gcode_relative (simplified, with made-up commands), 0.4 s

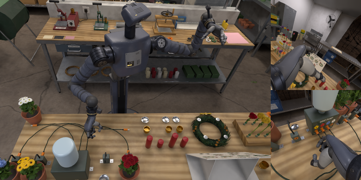R 387 -383 98, 38 36 -86, 32 -92 -24, 16, tips 17 26 107, 17 69 108, 6 44 74, -10 41 66, -22 39 60. L 386 381 606, 48 -78 -40, -88 -44 -20, 96, tips 15 12 123, 21 -106 124, 4 -106 125, -13 -107 122, -28 -104 102. Base. Camera 993 -514 1114, -60 38 -71, 48 88 7

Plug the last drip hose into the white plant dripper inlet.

T1 G91 G1 X-6.9 Y65.9 Z-3.5 A-4.5 B-2.2 C15.3 S16.0
